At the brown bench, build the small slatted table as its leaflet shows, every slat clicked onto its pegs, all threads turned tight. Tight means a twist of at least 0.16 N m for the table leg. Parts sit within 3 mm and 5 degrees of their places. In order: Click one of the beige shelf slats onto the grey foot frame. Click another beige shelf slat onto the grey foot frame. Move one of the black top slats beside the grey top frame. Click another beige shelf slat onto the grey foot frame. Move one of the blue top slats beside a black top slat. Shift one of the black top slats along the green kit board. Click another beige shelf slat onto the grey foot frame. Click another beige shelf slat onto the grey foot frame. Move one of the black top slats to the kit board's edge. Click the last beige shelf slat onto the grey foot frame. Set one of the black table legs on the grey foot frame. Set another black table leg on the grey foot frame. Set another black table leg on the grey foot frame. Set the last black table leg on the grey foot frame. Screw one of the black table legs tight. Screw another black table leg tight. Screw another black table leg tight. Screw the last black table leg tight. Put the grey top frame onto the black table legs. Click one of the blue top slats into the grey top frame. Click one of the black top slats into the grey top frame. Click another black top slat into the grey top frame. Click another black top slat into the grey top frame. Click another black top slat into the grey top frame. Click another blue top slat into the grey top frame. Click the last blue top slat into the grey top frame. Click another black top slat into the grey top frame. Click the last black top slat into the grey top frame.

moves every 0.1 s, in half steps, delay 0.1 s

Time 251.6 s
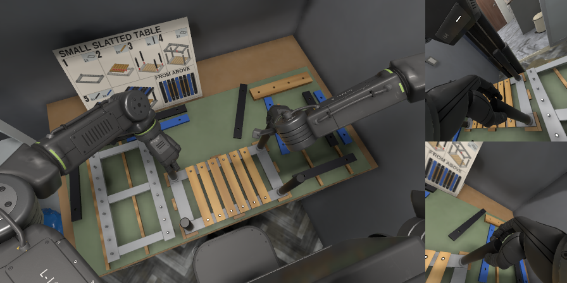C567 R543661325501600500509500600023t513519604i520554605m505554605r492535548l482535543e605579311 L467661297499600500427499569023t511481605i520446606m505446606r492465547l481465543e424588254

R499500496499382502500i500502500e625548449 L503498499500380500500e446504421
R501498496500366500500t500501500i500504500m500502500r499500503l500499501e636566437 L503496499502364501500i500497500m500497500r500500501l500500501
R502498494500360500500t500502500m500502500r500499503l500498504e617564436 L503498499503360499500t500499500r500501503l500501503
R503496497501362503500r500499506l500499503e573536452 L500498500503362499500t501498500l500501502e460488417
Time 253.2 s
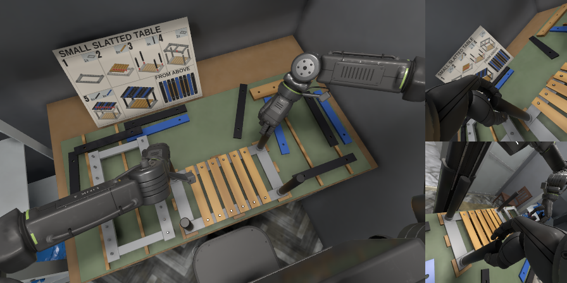C567 R542661324500600501441500419027t513519605i520559605m505559605r492534555l482533549e616594308 L467661297501600499527499404027t513481605i520441606m505441606r492466555l482467550e411593233

R503498499501382498500t499501500e373424535 L497498497501382504500e616368638
R503496499501424498500 L491494497502424507500
Rt499502500
hold
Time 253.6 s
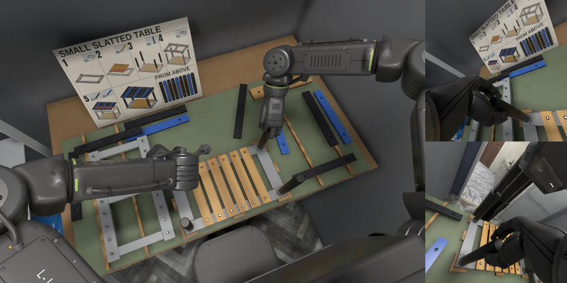C567 R542661324499600499498499400027t513519605i520559605m505559605r492534555l482533550e598585314 L467661298501600500577500436027t513481605i520441606m505441606r492466555l482467550e426577254

R501498496 L499498496499496502500
hold
L500500500
Rt500503499i500497500m500498500 Lt500496500i500504500m500503500e505494504
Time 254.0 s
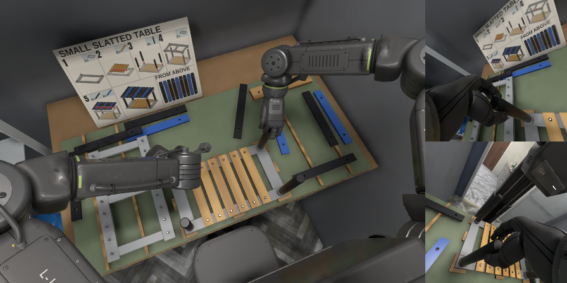C567 R543661324500600500500500400028t513519605i520559605m505559605r492534555l482533550e596584314 L466661297500600500579500439027t513481605i520441606m505441606r492466555l482467550e428576256

R501500498502502501500t500502499i500495500m500495500 L500502500500502500500t500494500i500507500m500506500
R501500498502504501500t500501500i500495500 L500502500500504500500t500496500i500507500e509484505
R501500498502506501500i500494500m500495500 L500502500500506500500t500499499m500506499e511482504
R501500498501506498500i500494500m500495500 L500500500500506500500i499501499m501506499e511480504
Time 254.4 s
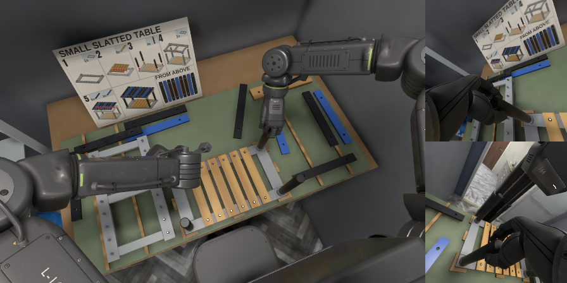C567 R543661324500600500499500400022t512519605i520554605m505554605r492534555l482533550e596584314 L466661298500600500578500438020t512479605i521446606m505446606r492466555l482467550e429575256

R501500498501506498500i500494500m500498500 L500500500498506499500t501491498i499505498m500502499e506486500
R501500498500514500500t501509498i499497499m500498499e500496500 L501500498500514500500t502482496i498509498m500504498r500500498l500500498e498490495
R500500500500550500500t502518495i498494497m500494497r500500498l501500498 L503500499500550500500t502480495i499510497m500505497
R498500499502590501500t503524493i498491496m500491496e571512481 L503500499501590498500m500506497r500500497l501500498e433520431
